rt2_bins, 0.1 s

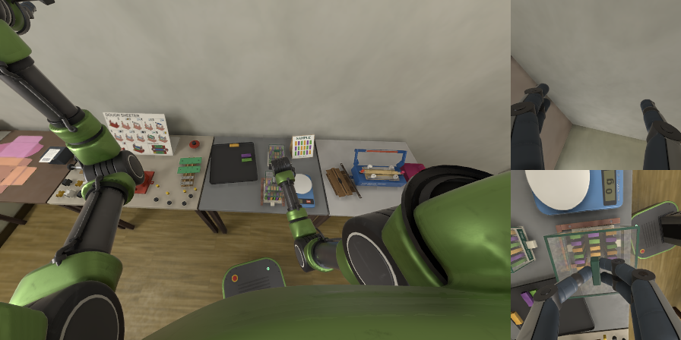R 538 -242 186, -3 1 -100, -95 30 3, 7, tips 0 -12 144, 12 11 146, -12 12 146. L 715 346 965, 94 17 28, 26 16 -95, 126, tips 0 75 145, 12 -74 147, -12 -74 147. Base. Head -14 57. Camera 103 -16 1019, 53 -13 -84, -24 -97 0

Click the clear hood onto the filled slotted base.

0 128 128 123 128 128 128 255 128 128 128 128 127 128 128 128 128 128 128 128 128 128 128 0 128 128 128 128 128 128 128 128 128 128 128 128 128 128
